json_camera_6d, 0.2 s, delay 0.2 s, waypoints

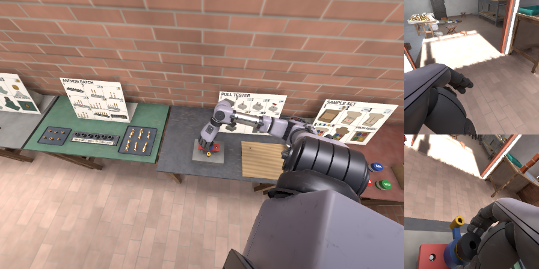R 47 46 837, 1 44 90, -63 70 -34, 55, tips 15 12 124, 24 82 125, 5 82 125, -14 82 122, -36 84 110. L -229 620 546, -49 25 83, 18 -91 38, 96, tips 15 12 123, 26 -105 124, 5 -106 125, -16 -106 122, -40 -102 103. Base. Head -59 63. Camera 1748, 0 -45 -89
{"right": {"position": [0.047, 0.046, 0.837], "rotation": [0.778, 0.561, -0.284, -0.629, 0.700, -0.340], "gripper": 0.055, "thumb": [0.015, 0.012, 0.124], "index": [0.024, 0.082, 0.125], "middle": [0.005, 0.082, 0.125], "ring": [-0.014, 0.082, 0.122], "little": [-0.036, 0.084, 0.110]}, "left": {"position": [-0.229, 0.620, 0.546], "rotation": [-0.851, -0.339, -0.402, 0.182, -0.907, 0.379], "gripper": 0.096, "thumb": [0.015, 0.012, 0.123], "index": [0.026, -0.105, 0.124], "middle": [0.005, -0.106, 0.125], "ring": [-0.016, -0.106, 0.122], "little": [-0.040, -0.102, 0.103]}, "base": [0.000, 0.000, 0.000], "head": [-1.032, 1.102]}

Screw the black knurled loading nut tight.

{"right": {"position": [0.045, 0.046, 0.835], "rotation": [1.000, 0.023, -0.018, -0.029, 0.888, -0.458], "gripper": 0.044, "thumb": [0.015, 0.019, 0.124], "index": [0.023, 0.075, 0.125], "middle": [0.005, 0.075, 0.125], "ring": [-0.014, 0.075, 0.122], "little": [-0.035, 0.079, 0.110]}, "left": {"position": [-0.229, 0.620, 0.545], "rotation": [-0.851, -0.338, -0.402, 0.182, -0.908, 0.378], "gripper": 0.096, "thumb": [0.015, 0.012, 0.123], "index": [0.026, -0.105, 0.124], "middle": [0.005, -0.106, 0.125], "ring": [-0.016, -0.106, 0.122], "little": [-0.040, -0.102, 0.103]}, "base": [0.000, 0.000, 0.000], "head": [-1.019, 1.103]}
